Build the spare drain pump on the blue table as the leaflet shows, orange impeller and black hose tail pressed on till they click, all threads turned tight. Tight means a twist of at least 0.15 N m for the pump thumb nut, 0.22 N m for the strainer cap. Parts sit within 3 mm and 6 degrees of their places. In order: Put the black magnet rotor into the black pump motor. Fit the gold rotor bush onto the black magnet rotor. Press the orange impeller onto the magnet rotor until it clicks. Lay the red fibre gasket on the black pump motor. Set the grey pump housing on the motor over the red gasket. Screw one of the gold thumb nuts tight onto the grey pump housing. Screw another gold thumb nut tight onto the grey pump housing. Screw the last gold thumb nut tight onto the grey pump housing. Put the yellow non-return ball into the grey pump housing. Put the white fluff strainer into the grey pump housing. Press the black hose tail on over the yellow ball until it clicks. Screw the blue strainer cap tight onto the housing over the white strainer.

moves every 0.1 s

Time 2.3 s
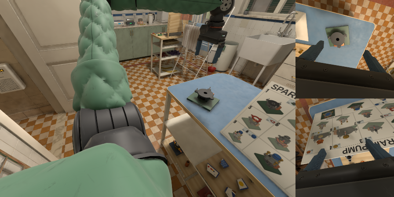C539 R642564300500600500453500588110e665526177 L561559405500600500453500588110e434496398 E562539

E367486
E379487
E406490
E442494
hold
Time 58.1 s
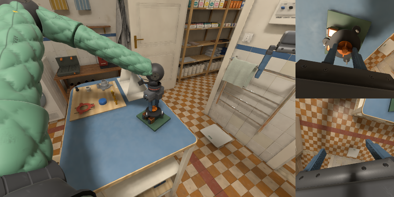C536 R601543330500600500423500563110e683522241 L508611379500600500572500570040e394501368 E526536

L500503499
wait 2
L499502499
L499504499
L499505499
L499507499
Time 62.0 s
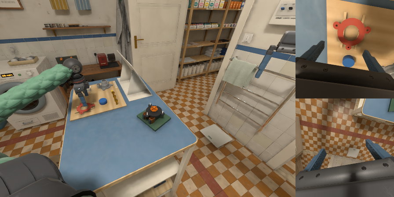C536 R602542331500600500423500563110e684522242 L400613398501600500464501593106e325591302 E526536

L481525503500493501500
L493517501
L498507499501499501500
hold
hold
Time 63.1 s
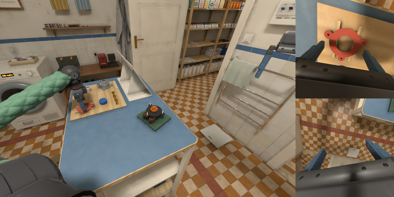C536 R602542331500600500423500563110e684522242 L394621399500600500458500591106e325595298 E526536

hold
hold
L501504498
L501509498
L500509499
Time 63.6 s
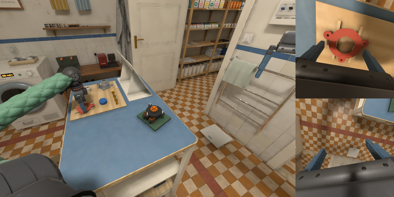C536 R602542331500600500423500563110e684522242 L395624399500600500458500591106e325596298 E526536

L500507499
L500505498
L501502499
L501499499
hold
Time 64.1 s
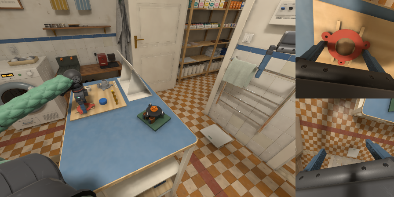C536 R602542331500600500423500563110e684522242 L395626399500600500458500591106e325596297 E526536

L500498499500500500485
hold
hold
hold
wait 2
L501490498
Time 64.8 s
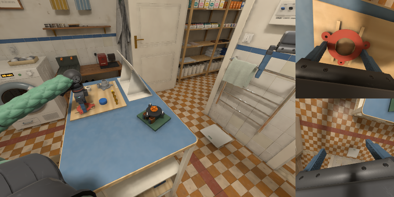C536 R602542331500600500423500563110e684522242 L395626399500600500458500591093e325596297 E526536

L502480498500501500500
L511468497500506500500e499480515
L522462494500512500500
L539466491500521500500
L554473488500531500500
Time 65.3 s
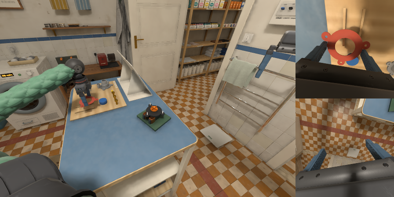C536 R602542331500600500423500563110e684522242 L405611398500600500476500597093e325587305 E526536

L560483487500540500500
L562489487500546500500
L561492487500548500500
L559493487499547500500
L559493487499546499500e529419543
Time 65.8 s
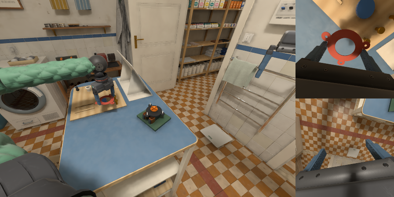C536 R602542331500600499423501563110e684522241 L440605391499600500562501578093e331553325 E526536

L559493487500546499500e536425542
L561493486500548499500e545431544
L563492486500550499500e552436544
L565493487499550499500e557445544
L564492487499550499500e561456542
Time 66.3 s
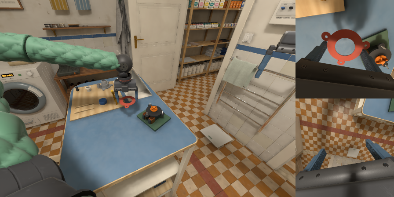C536 R602543331500600499423501563110e683522241 L474602385499600500600501498093e354518347 E526536

L566493487500550499500e564463541
L565495487500545499500e565471538
L561500487500539499500e564480535
L552508489500529499500
L536514492500520499500
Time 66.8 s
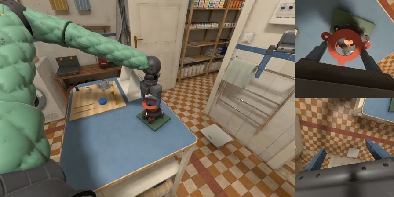C536 R601543330500600500423500563110e683522241 L505603379499600500574501433093e386503365 E526536

L517516496500510499500
L504512498500504498500
L499504499
hold
L500499500500500500500
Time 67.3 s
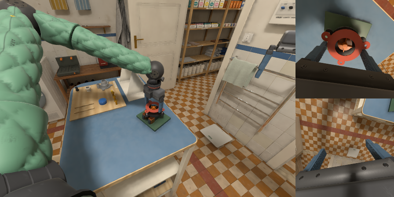C536 R601542330500600500423500563110e683522241 L507608378500600500570500428093e391504368 E526536

hold
L501500500
L500502499
L499503499
L499503499
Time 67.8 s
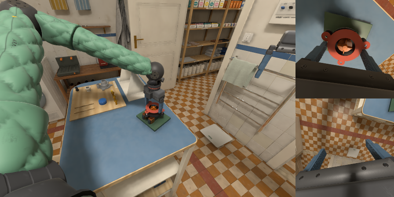C536 R601543330500600500423500563110e683522241 L507609378500600500570500428093e391504369 E526536

L500503499
L500504499
L500504499
L499503499
L499503499
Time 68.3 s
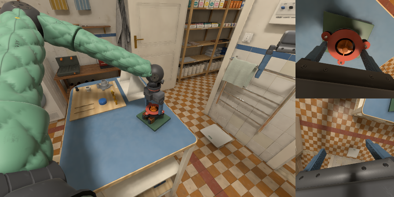C536 R601543330500600500423500563110e683522241 L507612378500600500570500428093e392505370 E526536

L500504499
L500504499
L500503499
L500502499
hold
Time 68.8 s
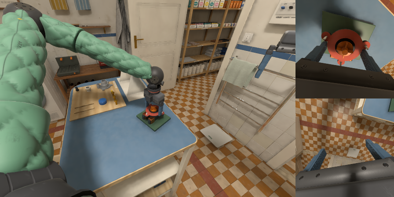C536 R601543330500600500423500563110e683522241 L507614378500600500570500428093e393506370 E526536

hold
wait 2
L499499499
L498499499499500500500
L499499499
hold
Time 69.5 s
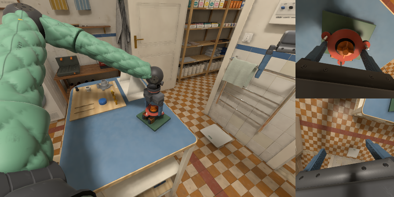C536 R601543330500600500423500563110e683522241 L507614379500600499570500428093e392506370 E526536

hold
L499499499501500500509
hold
L500499499500500500500
L500499499
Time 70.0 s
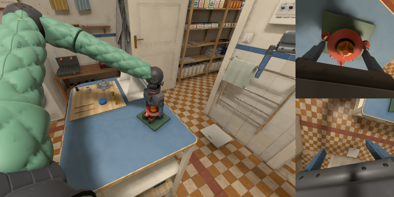C536 R601543330500600500423500563110e683522241 L507615379500600500570500428102e393506370 E526536

hold
L499494499
L499486499
L496477499e495497496
L491469499e488497492
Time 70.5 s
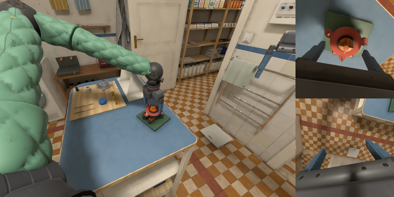C536 R601543330500600500423500563110e683522241 L506608378500600500570500428102e390505369 E526536

L475471501500498500500e474502486
L456479503500496500500e456509478
L443488506500494500500e446522474
L439494508500493500460e445530472
L436498512500491501460e445535469
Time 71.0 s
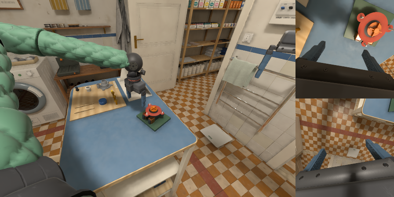C536 R601543330500600500423500563110e683522241 L480600382501600500576499435102e364513354 E526536

L438500516500489501460e449539468
L440500520500488501460e456541469
L442500523500487501477e462540470
L445500527500487501500e472537475
L446500532500487501500
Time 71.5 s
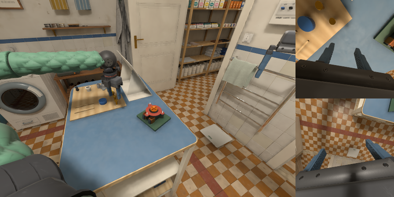C536 R602542331500600500423500563110e684522241 L448600395501600499589499455056e339537335 E526536

L448499538500487501500
L451499542501487501500
L457499546501487502500
L460500549501487501500
L464499553501487501500e510483513
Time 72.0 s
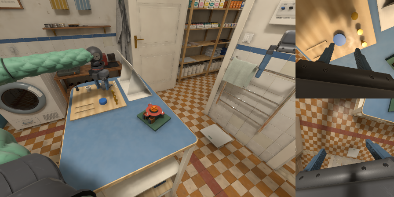C536 R602542331500600500423500563110e684522241 L423601419501600499598499478056e334546329 E526536

L468498555501487501500e516476520
L473498558501487501500e524468528
L478499559501488501500e529466531
L481499562501488501500
L485501561502490501500
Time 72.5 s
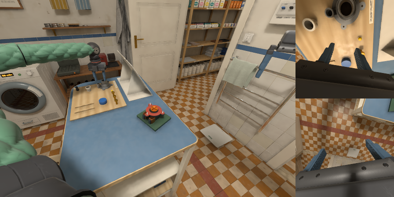C536 R602542330500600499423500563110e684522241 L409602451500600499600500501056e344532341 E526536

L488505557502492501500
L492511550501494501500
L496514536501496501500
L499515519502497500500
L500510505
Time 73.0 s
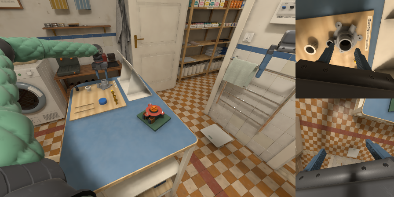C536 R602542330500600499423500563110e683522240 L405609470500600499600500510056e359526355 E526536

L500502500
L501498499
hold
hold
hold
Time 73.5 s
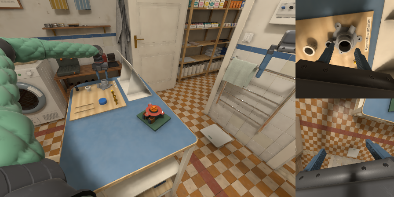C536 R602542330500600500423500563110e684522240 L406610471500600500600500510056e360526355 E526536

hold
L500497498
hold
hold
L501499498
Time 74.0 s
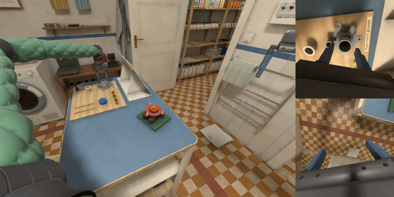C536 R602542330500600500423500563110e684522241 L406610471500600500600500510056e360526355 E526536

L501505498
L501512499
L500514499
L500511498
L500507498e512497510
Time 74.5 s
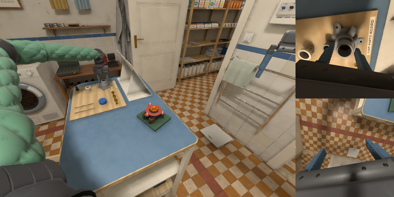C536 R602542330500600499423500563110e684522240 L406617471500600500599500510056e361528356 E526536

L500503498e514493511
hold
hold
hold
L500498499500500500480
hold
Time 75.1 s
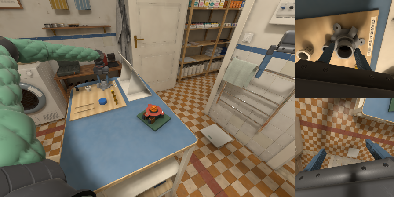C536 R602543330500600500423500563110e684522241 L406618471500600500599500510047e362526357 E526536

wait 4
L500497498500500500490
hold
L500496497
hold
L501497498
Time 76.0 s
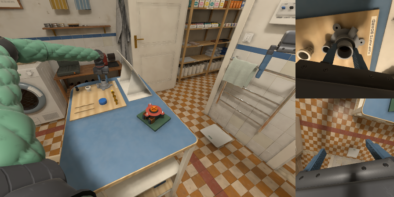C536 R602543330500600499423500563110e684522240 L406618471500600500600500510043e361526356 E526536

hold
hold
hold
hold
L500489498
L501479497500499501500
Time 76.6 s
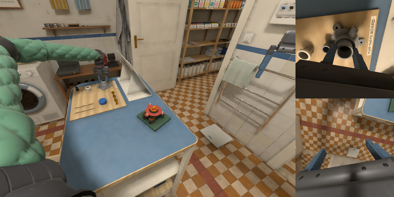C536 R602543330500600499423500563110e684522240 L406617471500600500600500510043e361526356 E526536

L504467489500495500500
L508460477500490500500
L514463461500482500500
L520471449500473500500
L523482447500467500500
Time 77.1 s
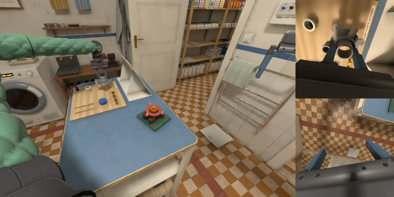C536 R602542330500600500423500563110e684522240 L412600456500600501593500537043e351522346 E526536

L525490448499462500500
L527494450499459500500
L528495453499459500500
L530495453499458500500e496500495
L531494455499458499500
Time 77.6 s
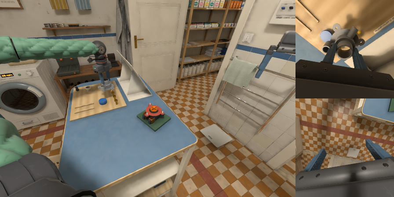C536 R602543330500600499423500563110e684522241 L426597433499600501550500587043e343525337 E526536

L532494458500459499500
L535494458500457500500e511476504
L538494459499457500500e516469507
L540493461499457499500
L541494463500456499500
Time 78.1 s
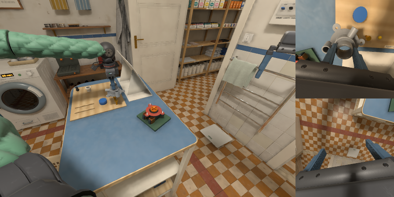C536 R602543330500600499423500563110e684522241 L447594409500600501464499593043e346515336 E526536

L542494465500457500500
L545494467499457500500
L547494469500456499500
L547494471500457499500
L549494472500457499500
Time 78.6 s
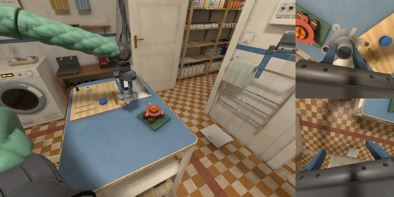C536 R602543330500600499423500563110e683522241 L472591393499600501407499537043e364493342 E526536

L552495474500457499500
L557496475500458499500
L558499477500464499500e561479524
L554506481500472499500e546508534
L544512485500479499500e534525538
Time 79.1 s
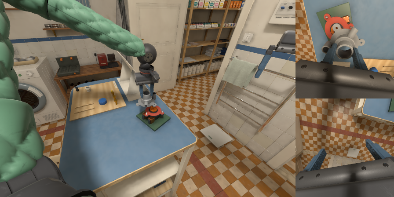C536 R601543331500600500423500563110e682522242 L500591381499600501405499468043e391478353 E526536

L526516492499487499500e519530533
L509515496499494499500e507527523
L501508498500498499500e503517513
hold
hold
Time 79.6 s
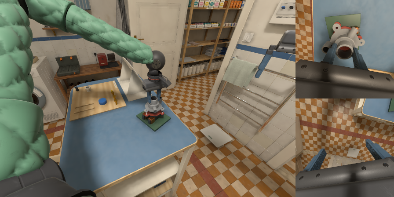C536 R601543330500600500423500563110e683522241 L508597379500600500410500457043e395487361 E526536

hold
hold
hold
L500499500
L499500501
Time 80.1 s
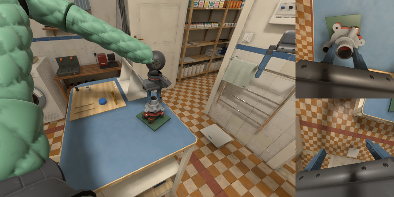C536 R601543330500600500423500563110e683522241 L508597379500600500410500457043e395487361 E526536

L499500500
hold
hold
hold
L500499498
L500501497
